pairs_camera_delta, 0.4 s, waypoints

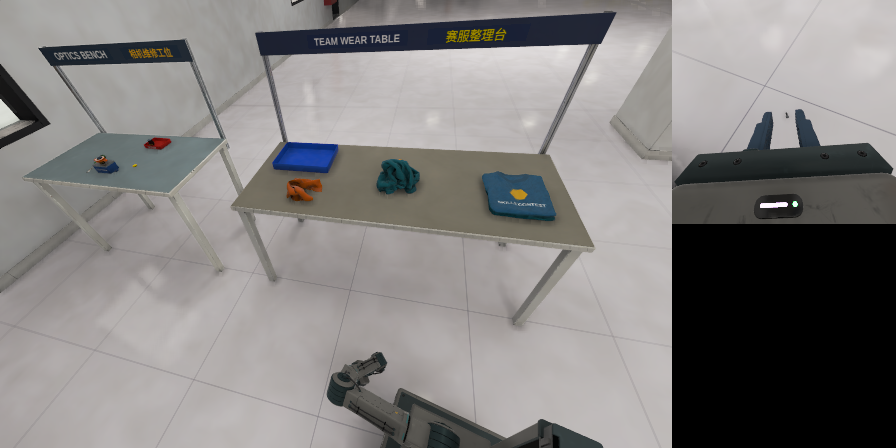R 61 829 1477, -68 64 35, -25 -66 71, 30. Base. Camera 1812, -9 -71 -70

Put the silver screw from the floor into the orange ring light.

position x=+8 y=+11 z=+15 rotation rx=+0.6 ry=+0.5 rz=-1.6 | base forward=+0 left=+0 turn_left=+0.0
